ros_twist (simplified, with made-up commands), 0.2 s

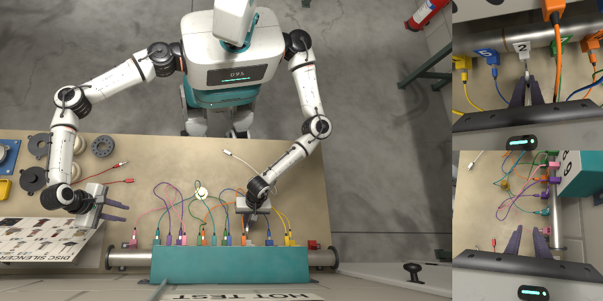R 509 -454 222, 15 40 -90, 94 -33 1, 30. L 622 -7 69, 42 -8 -91, -20 -98 0, 13. Base. Camera 654 -210 1214, -30 15 -94, 19 98 9

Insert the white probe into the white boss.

right_twist: {linear: {x: 0.000, y: 0.000, z: 0.000}, angular: {x: 0.00, y: 0.00, z: 0.00}}
right_gripper: {position: 0.030}
left_twist: {linear: {x: 0.028, y: -0.006, z: 0.001}, angular: {x: 0.00, y: 0.00, z: 0.00}}
left_gripper: {position: 0.003}
cmd_vel: {linear: {x: 0.000, y: 0.000}, angular: {z: 0.00}}
